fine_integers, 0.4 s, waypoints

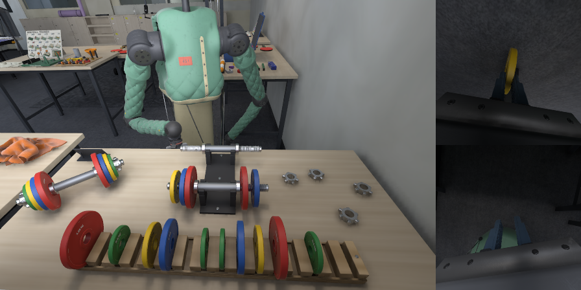R 366 -161 624, 38 2 -93, 6 -100 1, 25. L -365 333 112, -49 6 -87, -11 -99 0, 13. Base. Camera 1212 -159 1365, -78 19 -59, 26 96 -3
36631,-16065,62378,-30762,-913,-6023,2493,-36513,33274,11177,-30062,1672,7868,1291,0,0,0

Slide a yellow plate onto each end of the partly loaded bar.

36670,-16100,62551,-30762,-912,-6001,2493,-33060,32872,15476,-30024,1677,8169,0,0,1,2
